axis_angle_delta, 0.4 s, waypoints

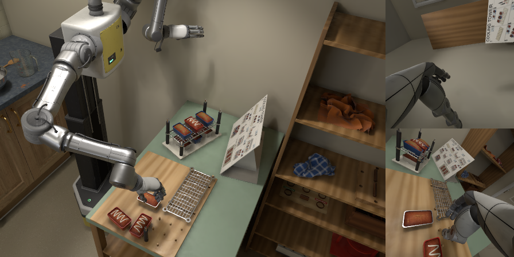R 523 -556 156, 0 1 -100, 75 66 0, 31, tips 15 27 134, 25 74 136, 7 74 135, -11 75 131. L 456 230 515, 31 88 -37, -92 18 -36, 104, tips 9 10 133, 25 -112 135, 6 -113 135, -11 -113 131. Camera 836 -1297 1245, -16 74 -66, 96 27 7

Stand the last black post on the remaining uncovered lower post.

right position: 2.0 -10.8 -2.3; rotation: -0.04 0.00 -1.00 21.6; gripper: 3.1; thumb: 0.0 0.1 0.0; index: 0.0 0.0 0.0; middle: 0.0 0.0 0.0
left position: 0.0 0.0 0.0
